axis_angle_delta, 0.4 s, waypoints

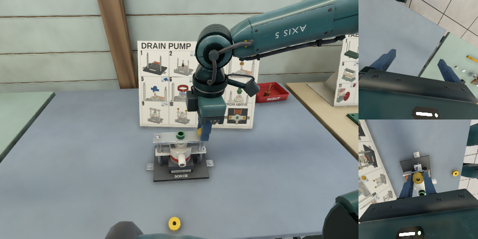R 393 -165 947, 0 0 -100, -98 18 0, 26. L 401 348 1014, 0 0 -100, 0 100 0, 110. Base. Head -16 42. Camera 109 -22 1264, 72 -20 -67, -27 -96 0

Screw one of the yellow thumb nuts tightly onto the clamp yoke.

right position: 0.2 -0.1 0.1; rotation: 0.00 0.00 1.00 17.4; gripper: 4.1
left position: 0.0 -0.1 0.0
base: 0.0 0.0 0.0
head: 0.3 0.0
